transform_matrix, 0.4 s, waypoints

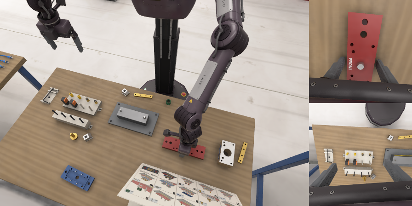R 360 -365 328, 0 0 -100, 0 100 0, 110. L 606 182 14, 0 0 -100, -99 14 0, 72. Base. Camera 858 110 857, -48 -11 -87, -17 98 -3
right matrix: -1.000 0.001 -0.002 0.360 0.001 1.000 0.002 -0.365 0.002 0.002 -1.000 0.328; gripper: 0.110
left matrix: -0.136 -0.991 -0.003 0.606 -0.991 0.136 -0.004 0.182 0.004 0.002 -1.000 0.014; gripper: 0.072
base: 0.000 0.000 0.000

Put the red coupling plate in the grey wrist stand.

right matrix: -1.000 0.001 -0.001 0.360 0.001 1.000 0.001 -0.365 0.001 0.001 -1.000 0.328
left matrix: -0.135 -0.991 0.003 0.606 -0.991 0.135 0.003 0.182 -0.003 -0.003 -1.000 0.014; gripper: 0.048
